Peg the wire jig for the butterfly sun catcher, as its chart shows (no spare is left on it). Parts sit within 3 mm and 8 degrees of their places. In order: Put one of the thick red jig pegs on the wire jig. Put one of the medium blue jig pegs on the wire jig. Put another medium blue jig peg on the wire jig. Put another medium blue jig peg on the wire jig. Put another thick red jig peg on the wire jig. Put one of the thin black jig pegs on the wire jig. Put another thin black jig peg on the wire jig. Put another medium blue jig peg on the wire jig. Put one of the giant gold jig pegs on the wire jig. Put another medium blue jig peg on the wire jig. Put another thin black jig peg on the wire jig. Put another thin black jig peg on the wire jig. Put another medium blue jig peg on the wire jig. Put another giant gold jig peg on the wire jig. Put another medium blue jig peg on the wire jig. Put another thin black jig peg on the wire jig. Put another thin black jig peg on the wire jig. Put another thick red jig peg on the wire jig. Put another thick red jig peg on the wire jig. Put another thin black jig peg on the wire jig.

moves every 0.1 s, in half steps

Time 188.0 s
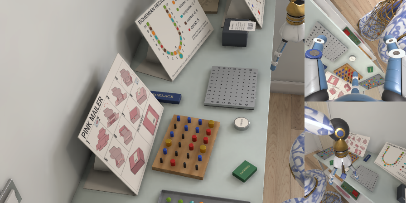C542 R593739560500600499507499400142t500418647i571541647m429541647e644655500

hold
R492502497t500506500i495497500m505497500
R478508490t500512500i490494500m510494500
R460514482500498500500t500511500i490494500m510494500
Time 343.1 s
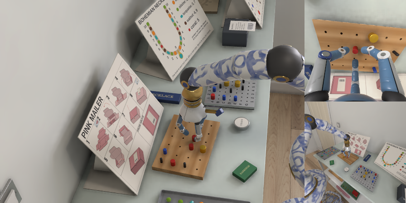C542 R506784518500600500431500428035t500475647i522513647m478513647e564680479

R500524500
R500522500t500505500i495497500m505497500
R500514500t500505500i495497500m505497500
Rt500505500i495497500m505497500
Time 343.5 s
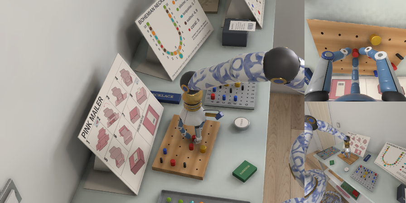C542 R506788518500600500431500428023t500481647i516509647m483510647e562681479

Rt500505500i495497500m505497500
Rt500505500i495497500m505497500
Rt500505500m505497500
Rt500503498i495497497m505497497
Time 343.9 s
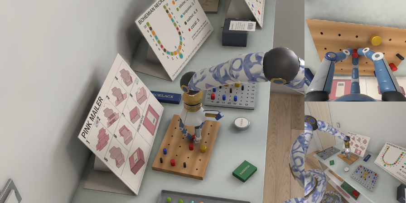C542 R506788518500600500431500428014t500485648i513507648m487508648e562681479

R500498500t500507496i490494494m510494494
R500488500t500511493i485491490m514492490
R500474500i486492491
R503460500
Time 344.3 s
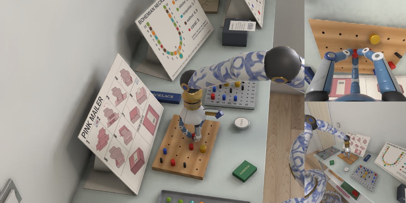C542 R505785518500600500431500428012t500486646i512507647m488507646e564680479

R507450505
R523452523t500510495e525474504
R544460541e528472513
R561476556e530470524
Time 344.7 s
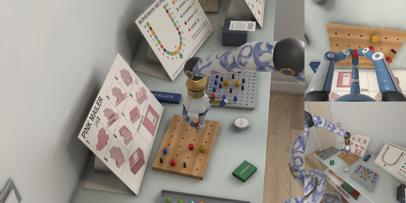C542 R511775523500600500431500428012t500486646i512507646m488507646e569674480

R570492566e527474530
R573498569e522478531
R573500566e521480532
R573500566e519484534
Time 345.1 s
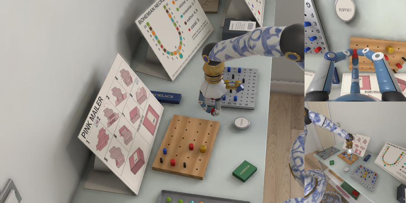C542 R526774538500600500431500428012t500486646i512507646m488507646e575669488

R573500569e518488535
R574500568e515490535
R573500566
R573500566
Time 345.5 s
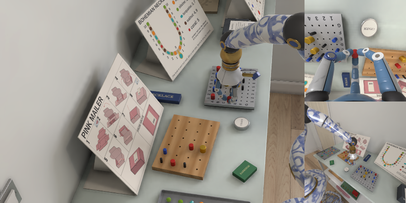C542 R542774553499600500431500428012t500486646i512507646m488507646e579666496

R573502566
R566508562
R556516554
R543526539
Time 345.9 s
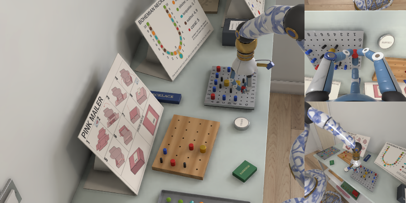C542 R556776566499600500431499428012t500486646i512507646m488507646e581666505

R530534527
R513532515e479518516
R504528504
R499520499
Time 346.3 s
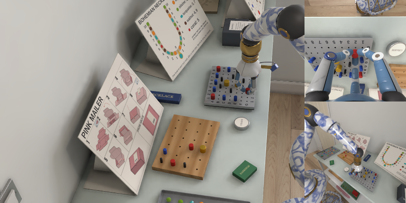C542 R560783570500600500431500428012t500486646i512507646m488507646e577669509

R500512500
Ri487492492m512492493
hold
hold
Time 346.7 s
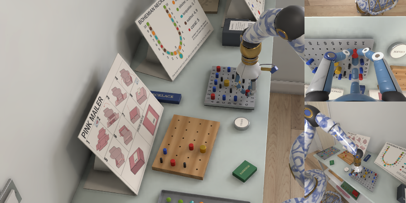C542 R560785570500600500431500428012t500486646i512507646m488507646e577670510

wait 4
R501500499
R501502499
R500504497
R499508499
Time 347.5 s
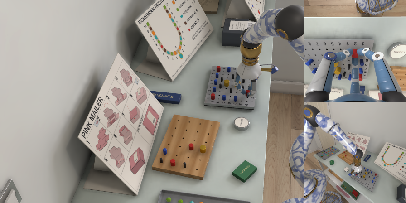C542 R561785570500600500431500428012t500486646i512507646m488507646e577670510

R500510500
R501510501
R500510500
R500510500
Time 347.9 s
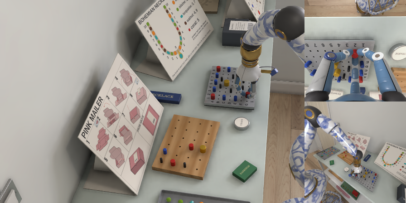C542 R561788570500600500431500428012t500486646i512506646m488506646e576671511

R500508500
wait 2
R500500500t500505498i493496497m506496497
Rt500501500i499500500m501500500
R500500500t500499500i501500500m499500500
Rt500498500i501501500m499501500
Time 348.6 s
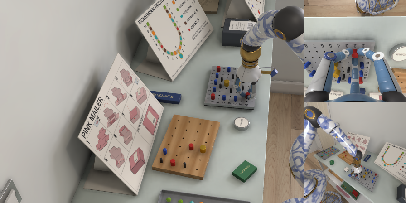C542 R561788570500600500431500428015t500484647i513507647m486507647e576671511

R500500500t500498499i502501499m498501499
R500498500t500497499i502501499
R500492500t500492500i508505500m492505500
R500482500
R499466499i507504501
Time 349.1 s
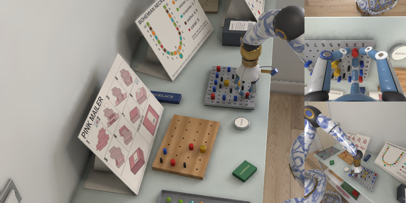C542 R561787570500600500431500428029t500477646i519511646m481511646e577670510

R493456493
R475458472t500499500
R451468448
R434482433e494496452
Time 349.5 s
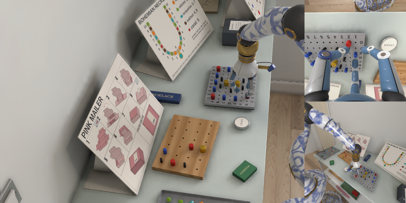C542 R555778564500600501431500428035t500475646i522513647m478512647e580666503

R429494427
R424500423
R425500422
R425500422
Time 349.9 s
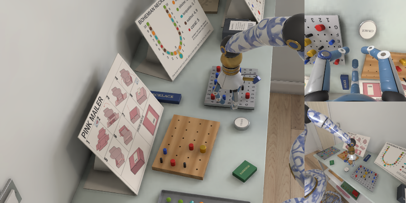C542 R539777547500600501431501428035t500475646i522513647m478512647e578667493

R425500422
R425500422e481518458
R426498424e478520458
R426498424e479522462
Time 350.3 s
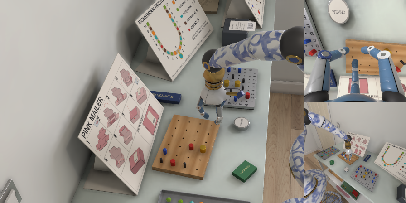C542 R522777529501600501431501428035t500475646i522513647m478512647e574670483

R425500425e478524466
R429504429e478526469
R436508434e476526473
R451518448e477526477
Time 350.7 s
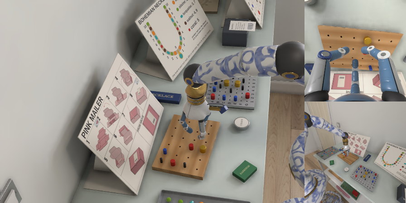C542 R507778513501600501431501428035t500475646i522513647m478513647e568676476

R465526464e481524485
R481524482e486516494
R495518494e493508498
R500510500e497502500
